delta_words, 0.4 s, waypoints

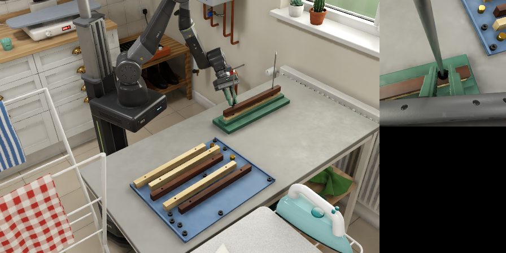R 158 1025 1535, 30 74 -60, -90 0 -44, 17. Base. Camera 1146, -2 60 80, 100 4 0

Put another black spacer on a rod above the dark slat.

R down 14 cw 1 open 10 B500500500
